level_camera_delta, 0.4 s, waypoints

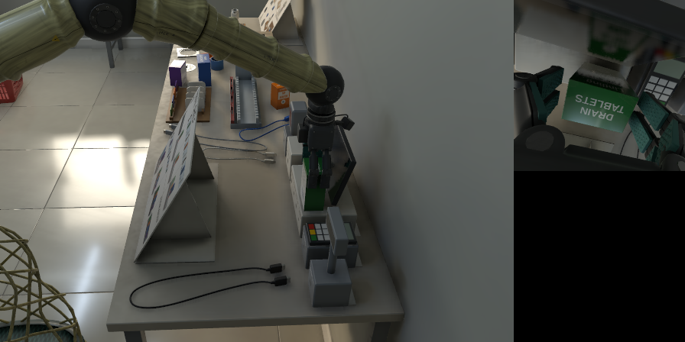R 150 684 966, 0 100 1, 4 1 -100, 98. Base. Camera 853, 1 58 82, 100 -1 0

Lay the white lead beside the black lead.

R480440480500501500460
